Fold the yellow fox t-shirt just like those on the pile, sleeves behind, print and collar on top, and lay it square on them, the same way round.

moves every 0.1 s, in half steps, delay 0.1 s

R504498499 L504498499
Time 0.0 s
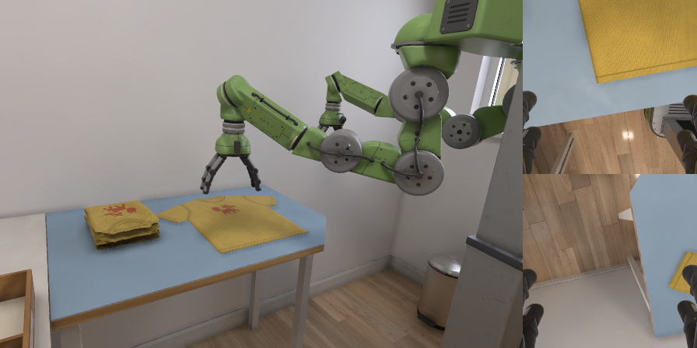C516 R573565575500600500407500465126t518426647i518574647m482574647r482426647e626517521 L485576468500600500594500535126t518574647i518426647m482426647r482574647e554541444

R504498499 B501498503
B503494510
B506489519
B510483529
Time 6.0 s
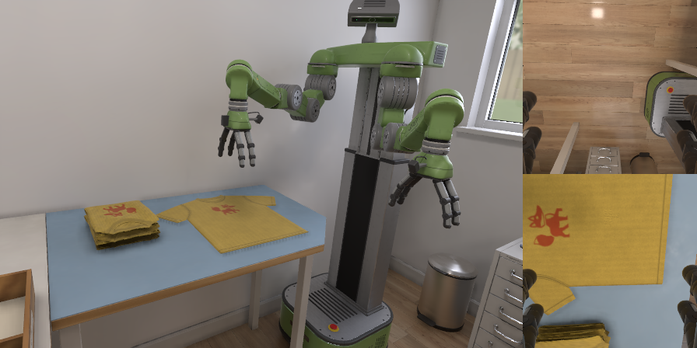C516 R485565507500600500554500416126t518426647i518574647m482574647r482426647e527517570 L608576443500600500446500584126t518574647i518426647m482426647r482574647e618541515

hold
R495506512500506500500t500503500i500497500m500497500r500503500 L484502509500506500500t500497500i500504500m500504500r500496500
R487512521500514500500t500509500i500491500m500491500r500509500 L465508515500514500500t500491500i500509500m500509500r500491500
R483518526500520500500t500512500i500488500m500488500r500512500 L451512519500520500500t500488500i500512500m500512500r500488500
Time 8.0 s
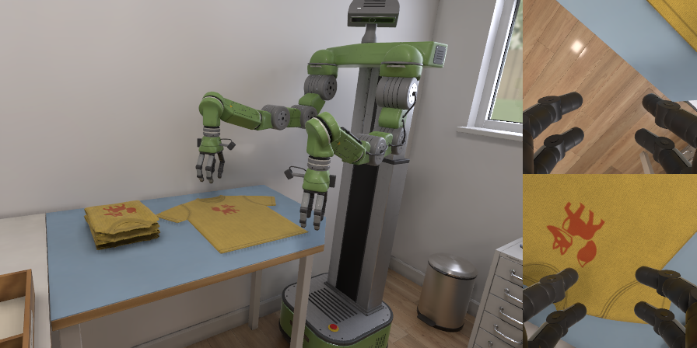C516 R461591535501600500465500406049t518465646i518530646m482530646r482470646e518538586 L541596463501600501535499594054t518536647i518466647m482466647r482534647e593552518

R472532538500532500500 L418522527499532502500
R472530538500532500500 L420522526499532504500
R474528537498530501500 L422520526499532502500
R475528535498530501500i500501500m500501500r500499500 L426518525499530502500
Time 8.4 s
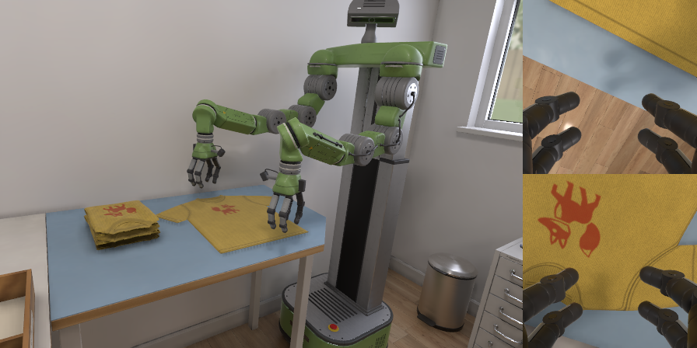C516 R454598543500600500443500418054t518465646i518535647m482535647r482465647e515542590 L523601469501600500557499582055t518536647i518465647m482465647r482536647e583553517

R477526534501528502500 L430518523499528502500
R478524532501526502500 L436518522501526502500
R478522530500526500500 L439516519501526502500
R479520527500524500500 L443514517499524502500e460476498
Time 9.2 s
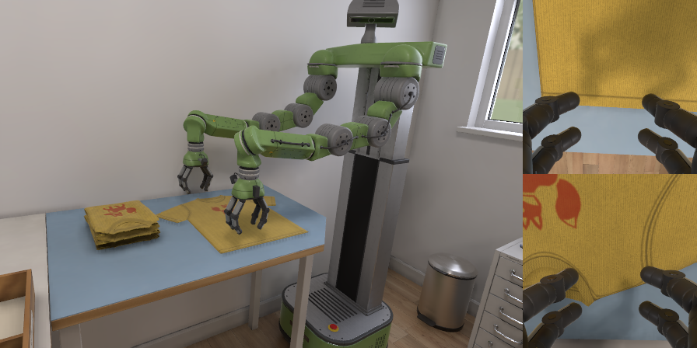C516 R444609554501600500418501443055t518465646i518535647m482535647r482465647e510547595 L496609477501600500583499556055t518536647i518465647m482465647r482536647e564546516

Re498506501 L497498503501502502500e495492497
R504498501500500500500 L504498501
R504496501
R502500501 L502502501
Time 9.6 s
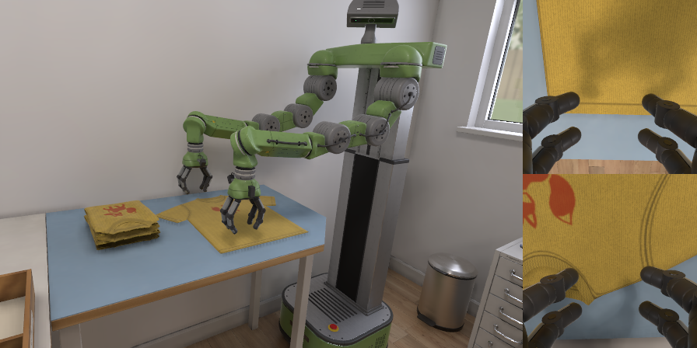C516 R443609555500600500416500446055t518465646i518535647m482535647r482465647e510548596 L494609477500600500584500554055t518536647i518465647m482465647r482536647e562544516

R502510501 L502510501
R502522501 L502520501
R504530501 L502530499
R504532499 L502534499
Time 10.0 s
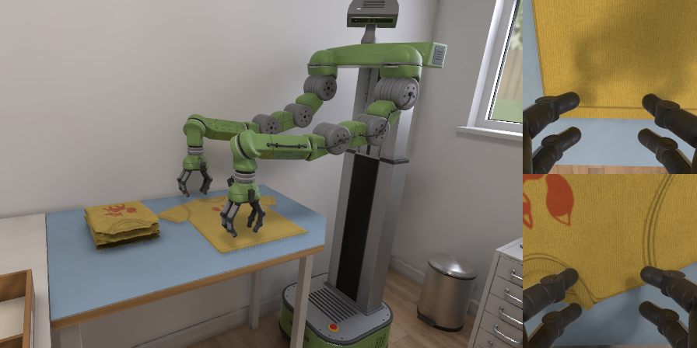C516 R443613555500600500416500446055t518465646i518535647m482535647r482465647e510549596 L494613477500600500584500554055t518536647i518465647m482465647r482536647e562545515

R504532499 L504532501
R502526501 L504526501
R504516501 L503516503
R502508501 L503508503
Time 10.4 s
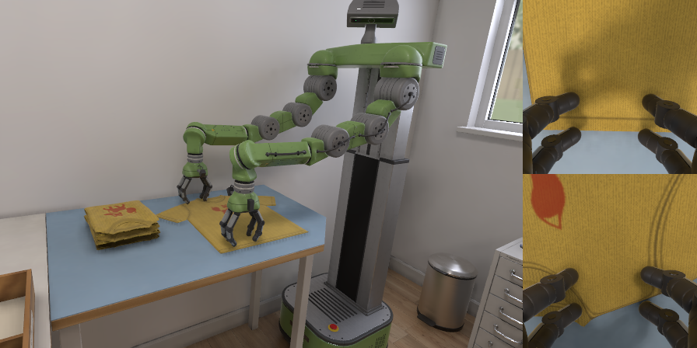C516 R444620555500600500416500446055t518465646i518535647m482535647r482465647e509550596 L494620477501600500584500554055t518536647i518465647m482465647r482536647e561547515

R502506501 L502506501
R503508503 L502508501
R505508503 L504508501
R502504501 L504506501
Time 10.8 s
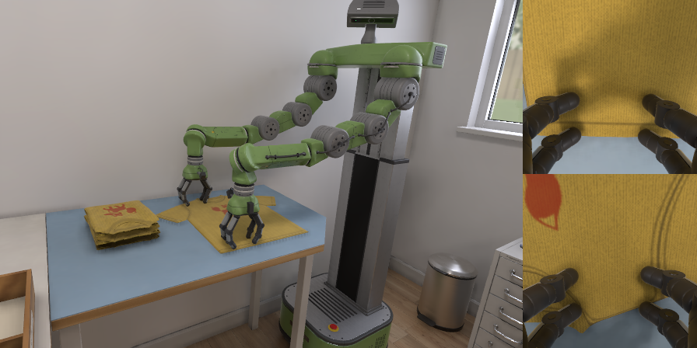C516 R444622555500600500416500446055t518465646i518536647m482535647r482465647e509550596 L494622477500600500584500554055t518536647i518465647m482465647r482536647e561547515

R502502501
hold
Lm500499500
Li500499500
Rt500502500i500497500m500497500r500503500 Lt500497500i500503500m500503500r500497500
Rt500506499i500491499m500491499r500509499 Lt500494499i500509499m500509499r500491499
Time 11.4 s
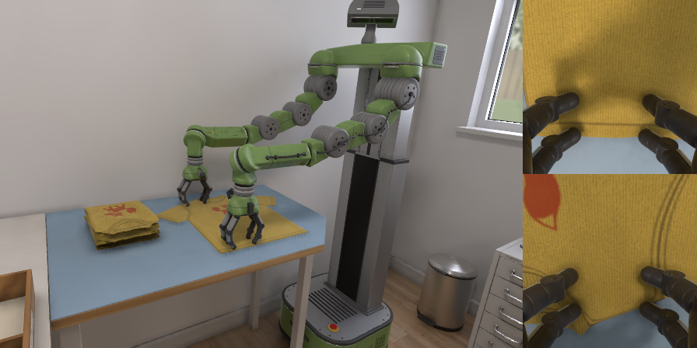C516 R444622555500600500416500446055t518465646i518535646m482535647r482464646e509550595 L494622477500600500584500554055t518536647i518465647m482465647r482536647e561547515

Rt500520495i500472492m500472492r500528492 Lt500480495i500528492m500528492r500472493
Rt500531489i500457482m500457482r500543482 Lt500469489i500543482m500543482r500457483
Rt500531488i500459480m500460480r500541480 Lt500470488i500539481m500539481r500461481
Rt500518494i500479491m500479491r500522491 L503498503t500483494i500520492m500520492r500480491
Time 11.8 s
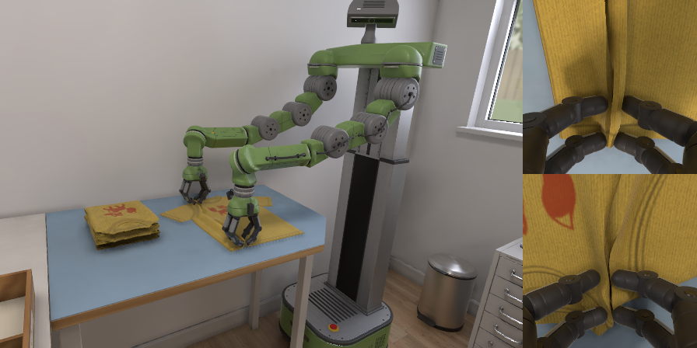C516 R443623555500600500416500446002t518488640i518505637m482507638r482492638e509550595 L494622477500600500584500554002t518513641i518495638m482492639r482509640e561547515

Rt500509499i500491499m500489498r500512498 Lt500492499i500507500m500510498r500488497
R505498503t500504500i500497501m500496501r500504501 Lt500497501i500502502m500504501r500494500
Rt500503501i500499502m500498502r500502501 Lt500499501i500499502m500501501r500497500
Rt500502500i500500502m500499501r500501501 Li500499501m500501501r500498500
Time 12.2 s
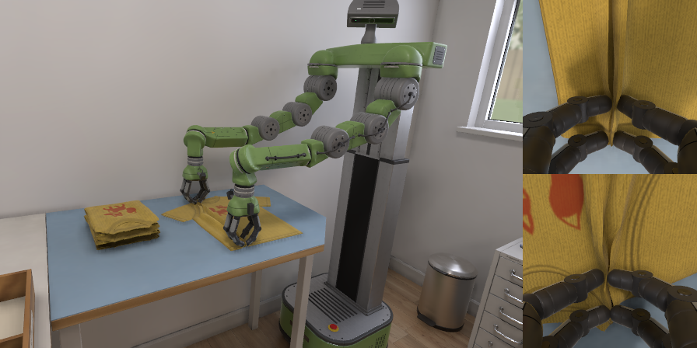C516 R444622555500600500416500446002t518488643i518506641m482507642r482492642e509550596 L494622477500600500584500554003t518512643i518494642m482492642r482510643e561547515

Rt500497501i500506503m500505502r500495502 Lt500503502i500494503m500495503r500503502
Rt500492502i500512503m500512503r500489503 Lt500508503i500488504m500490504r500509503
Rt500490502i500513503m500514503r500487503 Lt500509502i500487503m500488503r500510503
Rt500492502i500512503m500511503r500488503 Lt500508501i500488502m500489502r500510502
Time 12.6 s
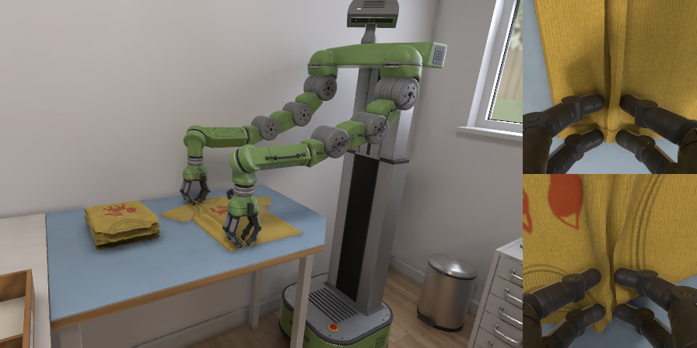C516 R444622555500600500416500446015t518484645i518514644m482514645r482485645e509550596 L494622477500600500584500554015t518517646i518486645m482485645r482515645e561547515

Rt500494501i500509502r500491502 Lt500506501i500491502m500491502r500508502
Rt500499501i500502501m500501501r500498501 Lt500501501i500499501m500499501r500501501
Rt500512496i500482494m500482494r500517494 Lt500487496i500518494m500518494r500483494
Rt500525489i500465483m500465482r500535483 Lt500474489i500536483m500535483r500465483
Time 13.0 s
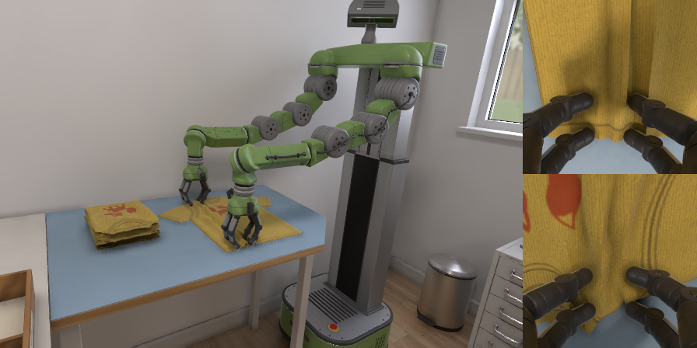C516 R444622555500600500416500446027t518478646i518522646m482521647r482479646e509550596 L494622477500600500584500554028t518522647i518478647m482479647r482521646e561547515

Rt500532482i500456471m500456471r500544471 Lt500468482i500544471m500544471r500457471
Rt500521489i500472483m500471482r500530482 Lt500479489i500528482m500531481r500469481
Rt500524487i500469480m500467479r500533479 Lt500476487i500532479m500534478r500465477
Rt500525486i500467478m500466477r500534478 Lt500475486i500533478m500535476r500464476
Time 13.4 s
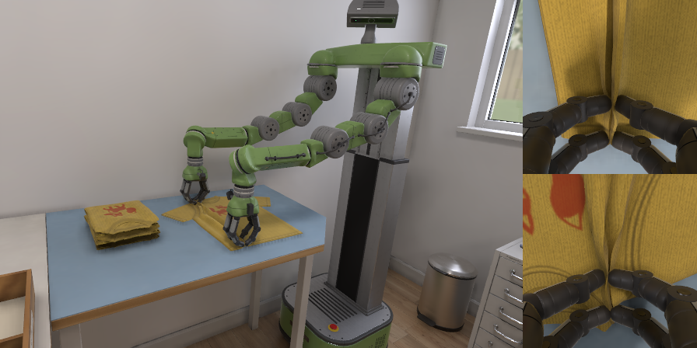C516 R444622555500600500416500446001t518490643i518506641m482508642r482493641e509551596 L494622477500600500584500554000t518510643i518493641m482492642r482508642e561547515

Rt500526485i500466477m500465476r500535476 Lt500475485i500534477m500536475r500464475
Ri500466476m500464475r500535475 Lt500474484i500535475r500463474
Rt500527484 Lm500537474
Ri500465475m500464474r500535474
Rr500536474
Rm500463474 Lm500537473
Lr500462473
hold
Rm500463473
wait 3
L505498503
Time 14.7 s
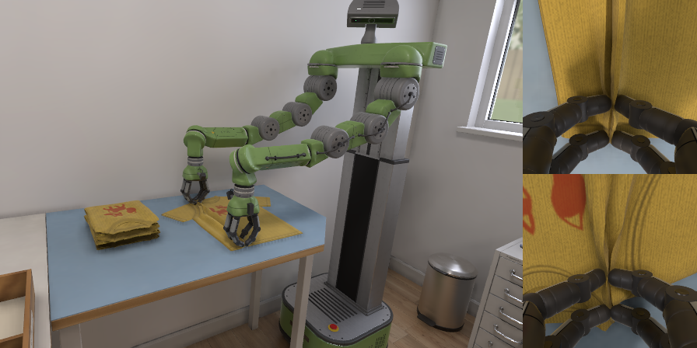C516 R444622555500600500416500446000t518490644i518506642m482507643r482493643e509550596 L494622477500600500584500554000t518510643i518494642m482492643r482508643e561547515

hold
L505498503
hold
hold
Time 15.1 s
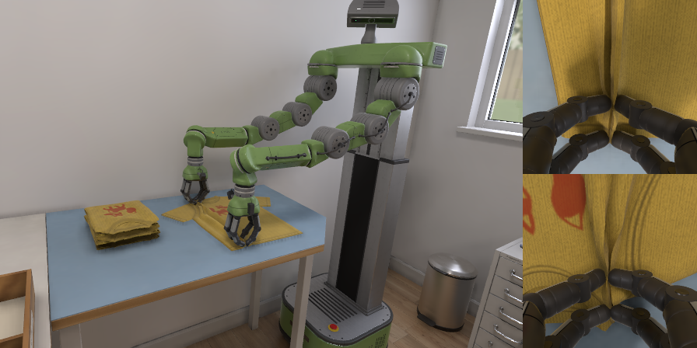C516 R444622555500600500416500446000t518490644i518506642m482507643r482493643e509550596 L495622477500600500584500554000t518510643i518494642m482492643r482508643e561548515

R503490503 L504490501499500502500
R503480503499500502500 L504480501
R502472501t500528483 L504472501499500502500
R504468501497500503500 L502466501499500502500
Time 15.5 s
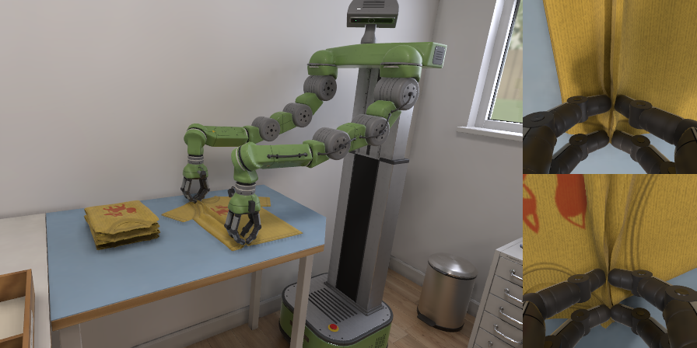C516 R444620555499600499416499446000t518490644i518506642m482507643r482493643e510551596 L495620477499600499584501554000t518510643i518494642m482492643r482508643e563549516

R502464501497500505500i500464474 L502464501497500503500
R503464503r500537473 L505464503497500503500
R503462503499500504500 L505464503497500505500
R502462501497500505500 L502464501
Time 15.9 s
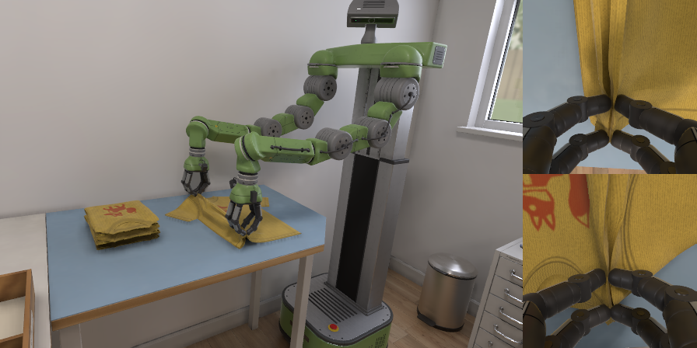C516 R444613555496600498416496446000t518490644i518506642m482507643r482493643e512552597 L495612477496600497584505554000t518510643i518494642m482492643r482508643e565549517

R502464501497500503500 L502464499499500502500
R502466501499500502500 L502466501499502502500
R502472501499500502500 L504472501499500502500
R502478501 L502478501499500502500
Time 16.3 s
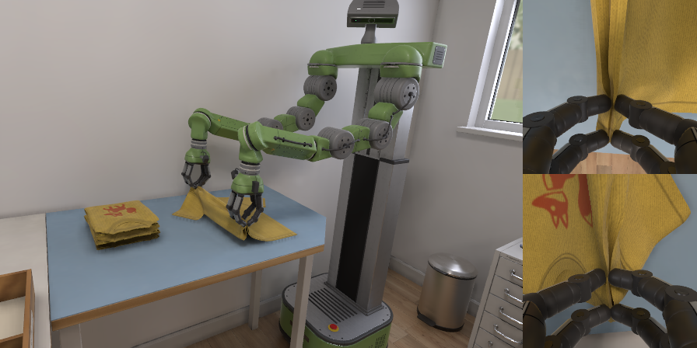C516 R444605555493600496416492446000t518490644i518506642m482507643r482493643e513552598 L495605477494600496584507554000t518510643i518494642m482492643r482508643e566549518

R502486501 L502486501
hold
hold
hold
hold
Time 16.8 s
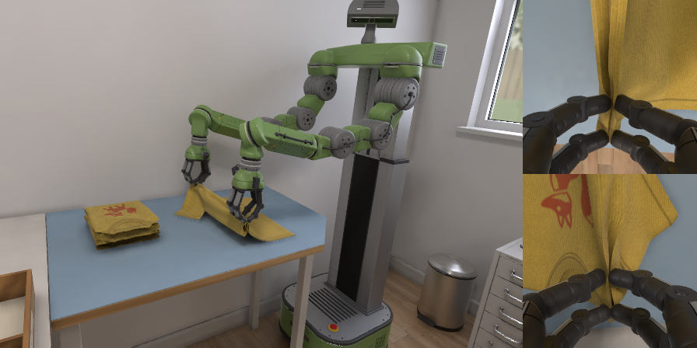C516 R444603555493600495416492446000t518490644i518506642m482507643r482493643e513552598 L495603477493600496584508554000t518510643i518493642m482492643r482508643e567548518

R503498503
R506496505
hold
hold
hold
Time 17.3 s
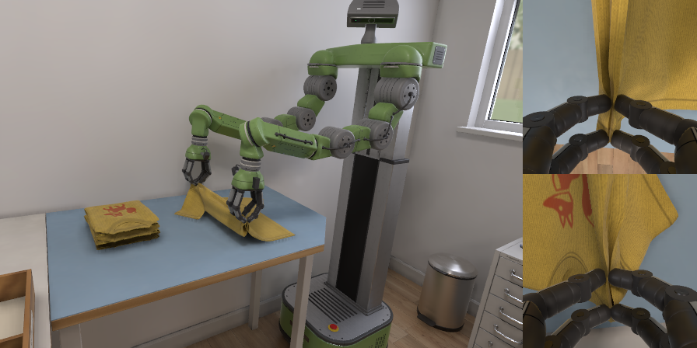C516 R444603555493600495416492446000t518490644i518506642m482507643r482493643e514552598 L495603477493600496584508554000t518510643i518493642m482492643r482508643e567548518

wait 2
R500486500499500502500 L499488498499500502500
R495474497497500505500 L497476497497500503500
R493468496497500505500 L494466495497500505500
R493464496497500503500 L493464496497500505500
